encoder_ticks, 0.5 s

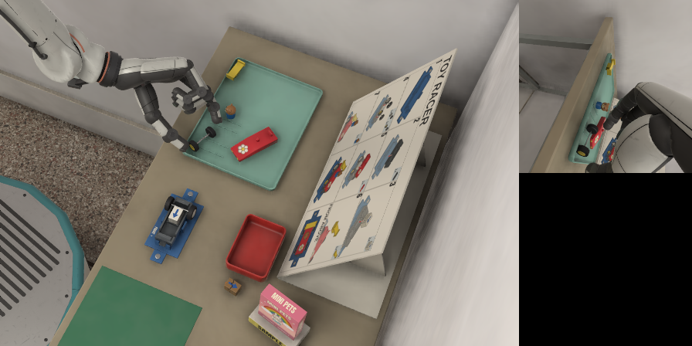R joints 30 26 136 43 -55 -63, 481 -389 49, -8 -83 -56, 100 -9 0, 42, tips 21 23 177, 21 110 178, 9 62 105, -14 57 94, -31 56 84. Torso joints 460. Camera -96 -945 1328, 40 28 -88, 64 -77 5
2390,2339,3598,2538,1423,1332,42,21,23,177,21,110,178,9,62,105,-14,57,94,-31,56,84,460

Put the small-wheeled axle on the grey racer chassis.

2396,2380,3587,2521,1393,1363,42,21,22,177,21,110,178,9,62,105,-14,57,93,-30,56,84,460
